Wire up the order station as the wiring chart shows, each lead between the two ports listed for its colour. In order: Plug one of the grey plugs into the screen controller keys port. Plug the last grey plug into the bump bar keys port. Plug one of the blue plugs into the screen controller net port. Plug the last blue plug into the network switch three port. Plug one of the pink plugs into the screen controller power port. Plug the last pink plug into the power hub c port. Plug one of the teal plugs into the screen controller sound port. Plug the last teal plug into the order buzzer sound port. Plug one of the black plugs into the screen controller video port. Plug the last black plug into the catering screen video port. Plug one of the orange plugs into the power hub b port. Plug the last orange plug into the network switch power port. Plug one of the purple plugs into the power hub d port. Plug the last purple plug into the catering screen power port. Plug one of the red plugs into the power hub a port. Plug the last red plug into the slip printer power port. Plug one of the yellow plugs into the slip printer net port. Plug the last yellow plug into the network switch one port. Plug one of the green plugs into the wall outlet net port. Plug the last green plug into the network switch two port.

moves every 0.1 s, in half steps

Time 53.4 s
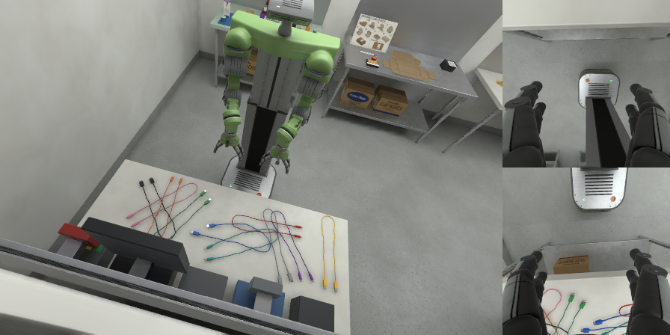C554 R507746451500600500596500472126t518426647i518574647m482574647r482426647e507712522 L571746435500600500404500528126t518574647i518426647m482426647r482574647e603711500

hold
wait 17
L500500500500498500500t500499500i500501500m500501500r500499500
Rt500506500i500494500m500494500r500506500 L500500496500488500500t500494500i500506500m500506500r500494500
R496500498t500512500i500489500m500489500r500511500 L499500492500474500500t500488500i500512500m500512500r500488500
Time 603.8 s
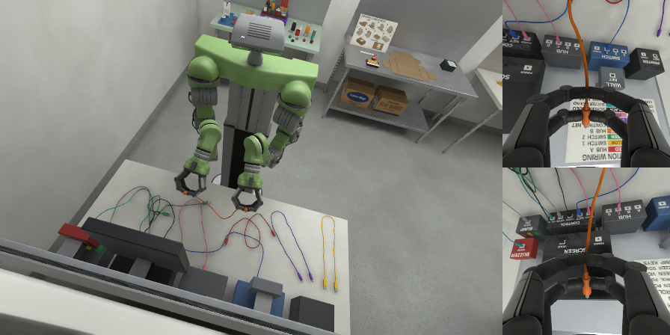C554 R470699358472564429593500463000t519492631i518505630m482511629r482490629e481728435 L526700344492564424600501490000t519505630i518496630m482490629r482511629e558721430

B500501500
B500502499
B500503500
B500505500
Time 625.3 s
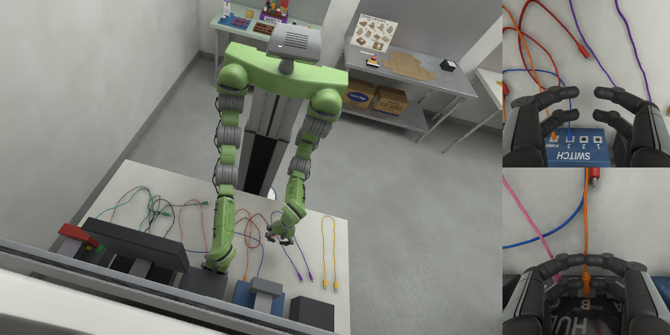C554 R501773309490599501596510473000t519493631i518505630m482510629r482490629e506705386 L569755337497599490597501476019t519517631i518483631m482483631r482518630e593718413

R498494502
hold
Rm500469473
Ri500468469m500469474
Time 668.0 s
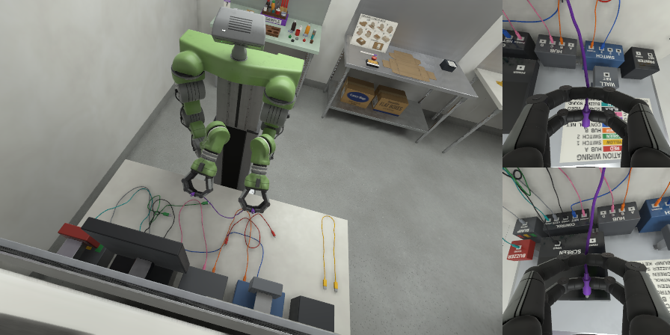C554 R477700357472564429593500463000t519494631i518505632m482511629r482490629e476724439 L532699343492564424599500490000t519505629i518496629m482490629r482511629e549722434

hold
hold
hold
hold
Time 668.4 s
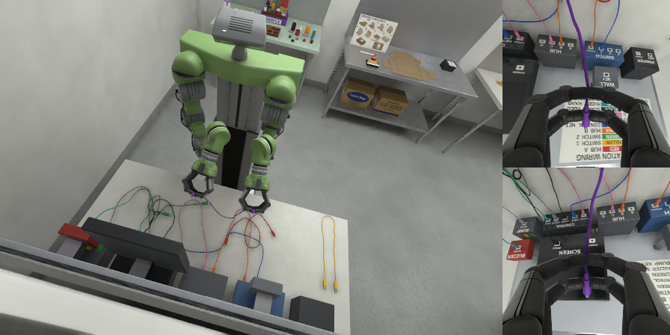C554 R477700357472564429593500463000t518494631i518505632m482511629r482490629e476724439 L532700343492564424599500490000t519505629i518496629m482490629r482511629e550722434

hold
hold
hold
hold
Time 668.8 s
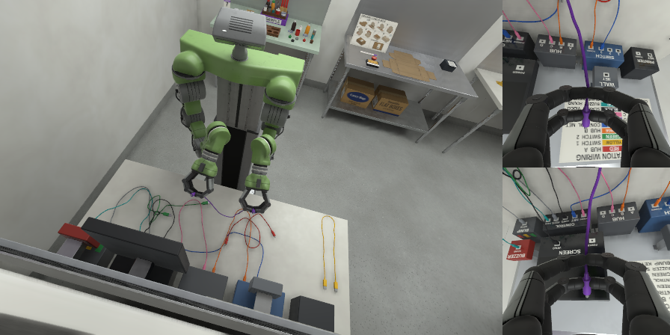C554 R477700357471564429593500463000t518494631i518505632m482511629r482490629e476724439 L533700343492564424599500490000t519505629i518496629m482490629r482511629e550722434

hold
hold
hold
hold
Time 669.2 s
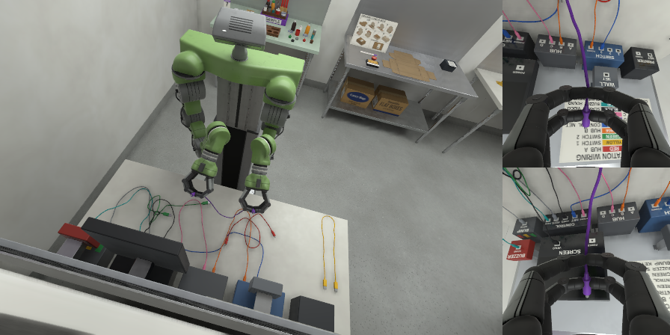C554 R477700357471564429593500463000t518494631i518505632m482511629r482490629e476724439 L532700343492564424599500490000t519505629i518496629m482490629r482511629e550722434

hold
hold
hold
hold
hold
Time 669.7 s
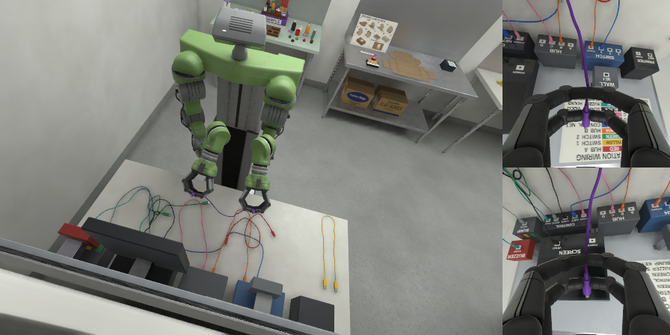C554 R477700357471564429593500463000t518494631i518505632m482511629r482490629e476724439 L532700343492564424599500490000t519505629i518496629m482490629r482511629e550722434

hold
hold
hold
hold
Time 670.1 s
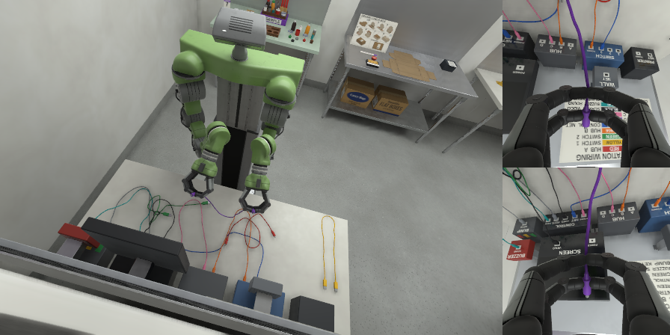C554 R477700357471564429593500463000t518494631i518505631m482511629r482490629e476724439 L532700343492564424599500490000t519505629i518496629m482490629r482511629e550722434

hold
hold
hold
hold
hold
